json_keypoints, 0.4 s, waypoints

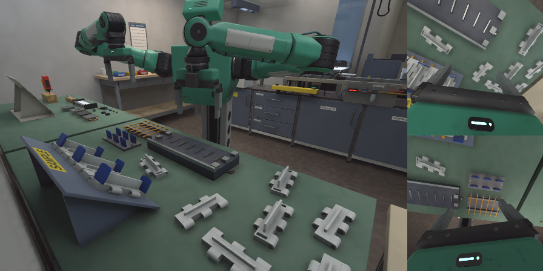R 449 -229 306, 0 0 -100, 0 -100 0, 110. L 595 190 247, 0 0 -100, 0 100 0, 110. Base. Camera 1127 435 409, -85 -36 -38, -39 92 0
{"right": {"points": [449.5, -229.5, 425.7, 449.0, -164.0, 305.9, 449.0, -294.0, 305.4]}, "left": {"points": [595.2, 189.8, 366.9, 594.7, 255.2, 247.1, 594.8, 125.2, 246.6]}, "base": [0.0, 0.0, 0.000]}

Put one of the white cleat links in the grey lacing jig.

{"right": {"points": [447.3, -226.0, 427.1, 447.0, -160.8, 307.3, 447.0, -290.8, 307.0]}, "left": {"points": [593.2, 193.1, 367.4, 592.9, 258.4, 247.6, 592.9, 128.4, 247.2]}, "base": [-20.0, 77.7, -0.111]}
